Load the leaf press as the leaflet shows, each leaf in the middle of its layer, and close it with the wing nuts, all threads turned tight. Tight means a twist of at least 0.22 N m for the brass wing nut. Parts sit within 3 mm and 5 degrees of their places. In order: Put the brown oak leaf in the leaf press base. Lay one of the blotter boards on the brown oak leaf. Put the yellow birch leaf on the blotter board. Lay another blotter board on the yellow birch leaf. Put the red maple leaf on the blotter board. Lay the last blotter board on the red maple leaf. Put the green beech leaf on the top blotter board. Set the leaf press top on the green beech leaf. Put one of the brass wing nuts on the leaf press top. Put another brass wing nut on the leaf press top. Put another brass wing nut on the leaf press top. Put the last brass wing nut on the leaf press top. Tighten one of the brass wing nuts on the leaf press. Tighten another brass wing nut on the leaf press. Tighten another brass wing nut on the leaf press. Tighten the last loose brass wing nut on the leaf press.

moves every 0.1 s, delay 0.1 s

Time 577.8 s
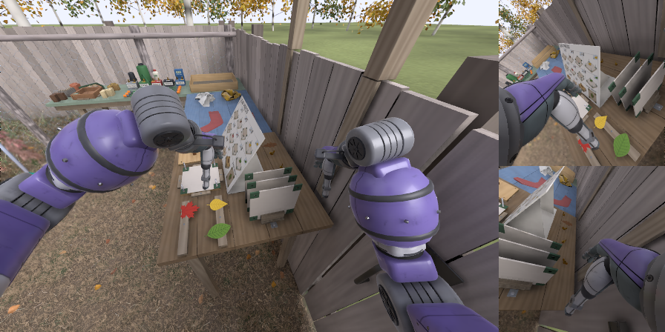C542 R553587335500600500514500599096t515488623i521606624m504606625r487607622e573592264 L475576333500600500486500401096t515512623i521394624m504394625r487393622e405560291 E508542

hold
E510501
E535503
E568505
E598507
E616508
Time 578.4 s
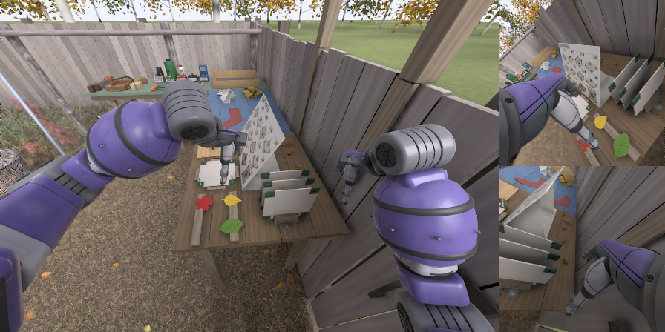C543 R569587325500600500530500595096t515488623i521606624m504606625r487607622e577592251 L492576336500600500470500405096t515512623i521394624m504394625r487393622e416559306 E517543

E615508
E595507
E561505
hold
hold
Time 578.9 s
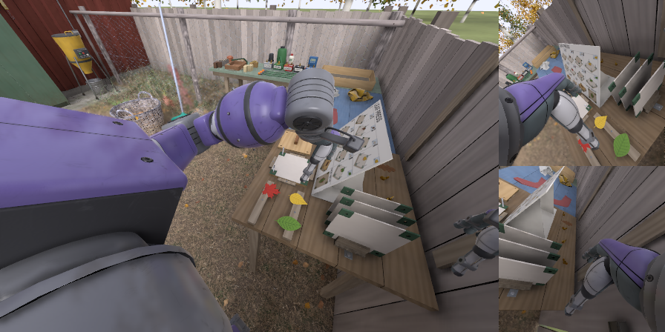C545 R607586279500600500573500569096t515488623i521606624m504606625r487607622e578591211 L545575326500600500427500431096t515512623i521394624m504394625r487393622e464558337 E547545

hold
hold
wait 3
Li499500500m500505500r500501500
Li497500500m500529496r500518501
Li496500500m501553477r501547490
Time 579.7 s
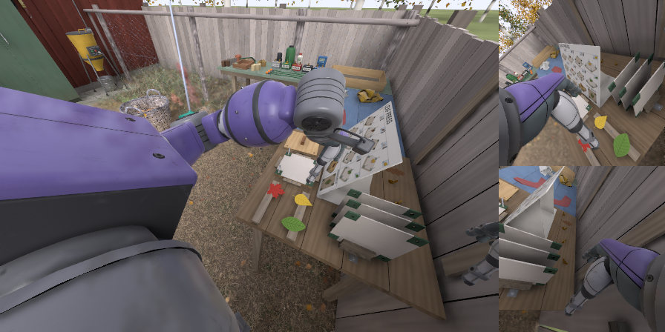C545 R608586277500600500574500567096t515488623i521606624m504606625r487607622e578591209 L547575325500600500426500433096t515512623i520394624m504398625r487395622e466558338 E548545

Li495500500m502551460r502562461
Lm502529456r502542450
Lm501510473r502516458
Lr501502481
Lm500501497
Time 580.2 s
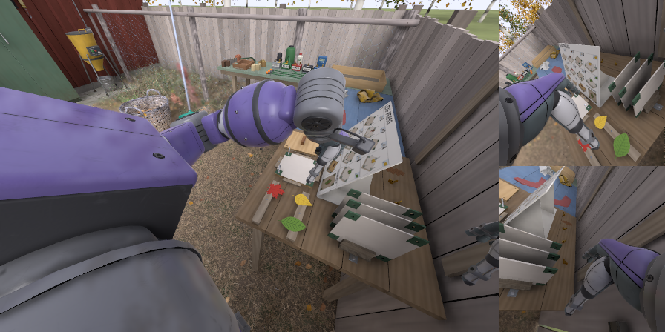C545 R608586277500600500574500567096t515488623i521606624m504606625r487607622e578591209 L547575325500600500426500433071t515512623i515395624m506456576r490460570e466558338 E548545

Lr500500498
B500501500
B499504500
B497508499
B496512498
B495516498
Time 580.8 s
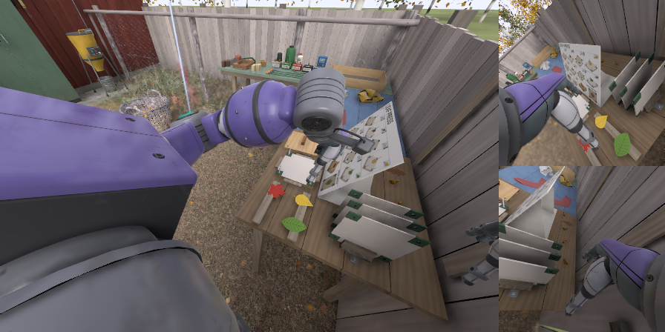C545 R608586277500600500574500567096t515488623i521606624m504606625r487607622e577591210 L547575325500600500426500433071t515512623i515395624m506457574r490460566e465558338 E548545

B494520498
B493524497
B492526496
B491529496
B490531496
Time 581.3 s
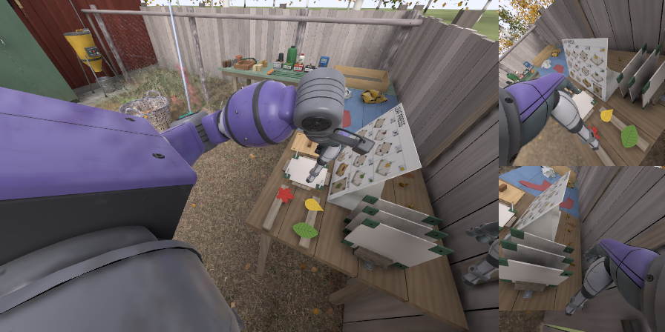C545 R608586277500600500574500567096t515488623i521606624m504606625r487607622e576591210 L547575325500600500426500433071t515512623i515395624m506457574r490460566e465558339 E548545

B489534496
B489536496
B488538496
B488538496
B488538495
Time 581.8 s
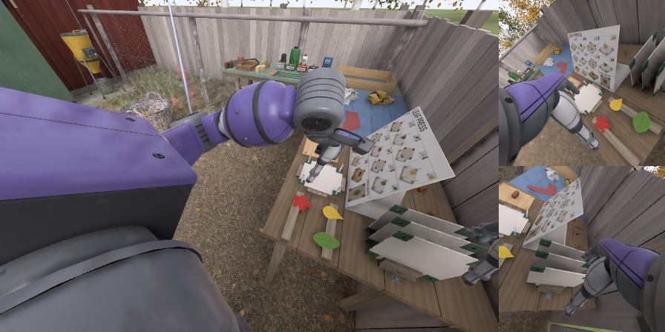C545 R608586277500600500574500567096t515488623i521606624m504606625r487607622e578591209 L547575325500600500426500433071t515512623i515395624m506457574r490460566e466558338 E548545

B488539495
B488539495
B488538495
B489536496
B489535496
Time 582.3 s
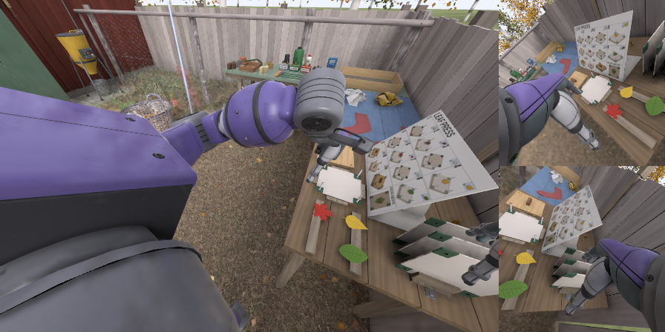C545 R608586277500600500574500567096t515488623i521606624m504606625r487607622e578591209 L548575325500600500426500433071t515512623i515395624m506457574r490460566e467558337 E548545

B490533496
B491531496
B492528496
B492525497
B493521498
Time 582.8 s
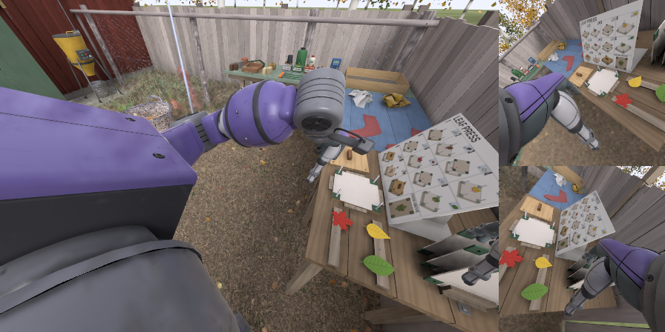C545 R608586277500600500574500567096t515488623i521606624m504606625r487607622e577591210 L547575325500600500426500433071t515512623i515395624m506457574r490460566e466558339 E548545

B494518498
B495514498
B497511498
B498507499
hold
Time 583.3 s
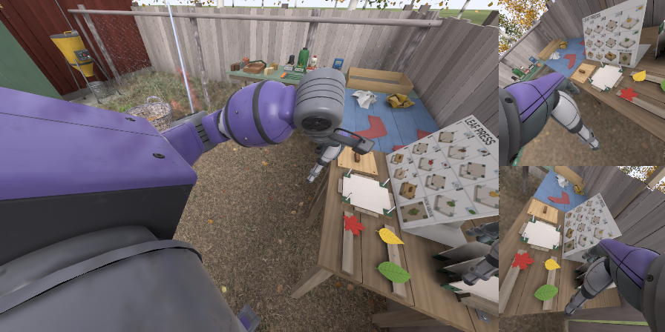C545 R608586277500600500574500567096t515488623i521606624m504606625r487607622e578591209 L547575325500600500426500433071t515512623i515395624m506457574r490460566e467558338 E548545

B500502498
B500504495
B499508492
B499511488
B499515484
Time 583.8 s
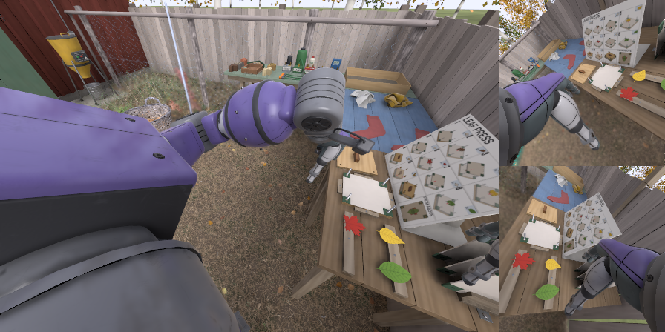C545 R608586277500600500574500567096t515488623i521606624m504606625r487607622e577591210 L547575325500600500426500433071t515512623i515395624m506457574r490460566e466558338 E548545

B499518481
B498520478
B498523475
B498526472
B498528470
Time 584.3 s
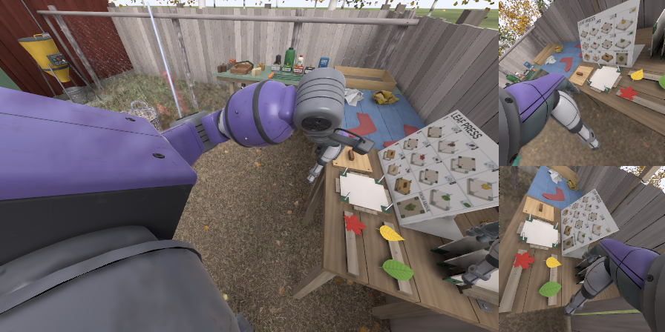C545 R608586277500600500574500567096t515488623i521606624m504606625r487607622e577591210 L547575325500600500426500433071t515512623i515395624m506457574r490460566e466558338 E548545

B498530467
B498533465
B498534463
B498536461
B498538459
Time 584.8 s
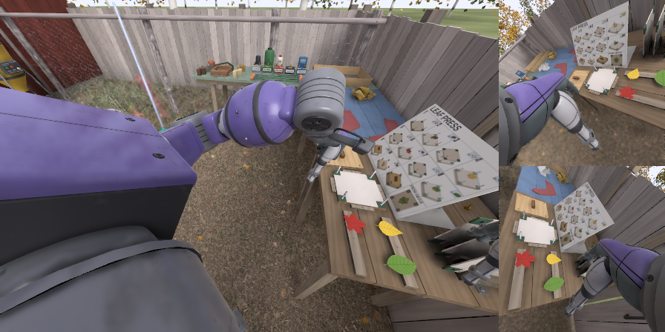C545 R608586277500600500574500567096t515488623i521606624m504606625r487607622e578591209 L547575325500600500426500433071t515512623i515395624m506457574r490460566e467558338 E548545

B498539458
B498539457
B498540457
B498540458
B498541456
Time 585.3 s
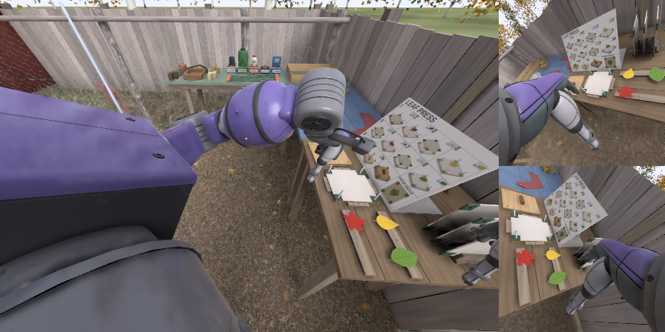C545 R608586277500600500574500567096t515488623i521606624m504606625r487607622e578591209 L547575325500600500426500433071t515512623i515395624m506457574r490460566e467558338 E548545

B498540456
B498539458
B498537460
B498536461
B499535462
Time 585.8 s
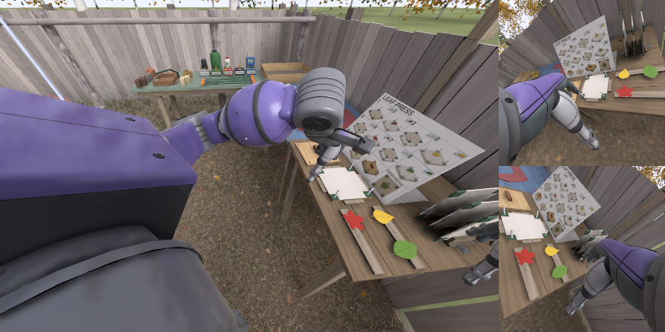C545 R608586277500600500574500567096t515488623i521606624m504606625r487607622e578591209 L547575325500600500426500433071t515512623i515395624m506457574r490460566e467558338 E548545

B499534463
B498531466
B498529468
B498527470
B498524474
